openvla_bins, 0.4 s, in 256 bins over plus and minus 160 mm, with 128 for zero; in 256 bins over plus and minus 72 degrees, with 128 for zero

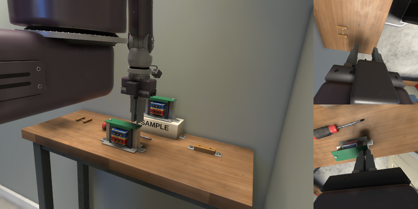R -59 40 646, -7 96 26, 90 17 -40, 8. L -342 -48 743, -8 96 26, -42 21 -88, 43. Base. Camera 323, 7 -96 -27

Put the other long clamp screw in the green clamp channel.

128 134 130 128 128 128 0 128 128 128 128 128 128 116 128 128 128
